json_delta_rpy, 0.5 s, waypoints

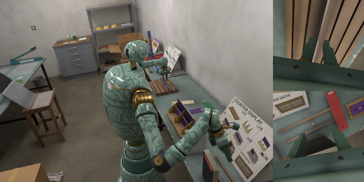R 380 -526 203, 30 -26 -92, -21 -96 21, 60. L 430 600 66, 0 0 -100, -100 -1 0, 22. Base. Camera -50 -1082 933, 9 87 -48, 98 -17 -13

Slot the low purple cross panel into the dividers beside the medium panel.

{"right": {"position": {"x": 0.2, "y": 0.1, "z": -0.1}}, "left": {"position": {"x": -0.2, "y": 0.9, "z": -42.0}, "rotation": {"roll": -0.1, "pitch": -0.3, "yaw": 0.0}, "grip": 0.12}}
